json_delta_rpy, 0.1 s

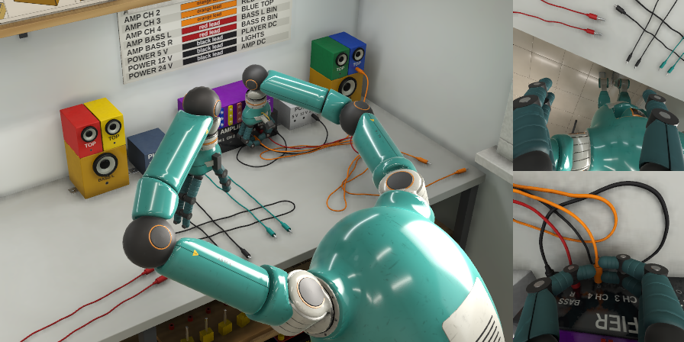R 645 -402 22, 6 -16 -99, 34 93 -13, 3, tips 0 -12 129, 12 8 130, -12 10 130. L 372 167 258, 0 0 -100, 0 -100 0, 126, tips 0 75 145, 12 -74 147, -12 -74 147. Base. Camera -484 1176 1231, 48 -67 -56, -81 -59 2

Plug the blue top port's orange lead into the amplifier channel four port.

{"right": {"position": {"x": 2.0, "y": -0.3, "z": 0.7}, "grip": 0.00}}
